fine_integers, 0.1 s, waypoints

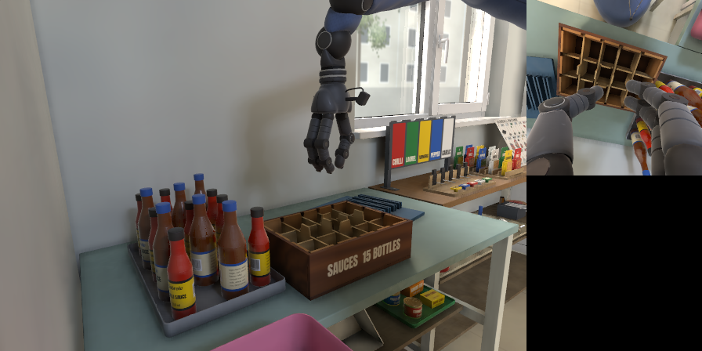R 590 9 259, 0 1 -100, -9 100 1, 36, tips 0 -30 177, 15 29 178, -15 29 178. Base. Camera 104 575 387, 78 -59 -21, -61 -80 -4
59004,863,25917,-1446,31351,94,3640,0,-3011,17675,1517,2888,17820,-1517,2871,17792,0,0,0

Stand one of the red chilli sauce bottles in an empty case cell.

59003,793,25849,-1445,31346,95,3715,0,-3095,17704,1517,2939,17815,-1517,2925,17875,-976,-805,1270
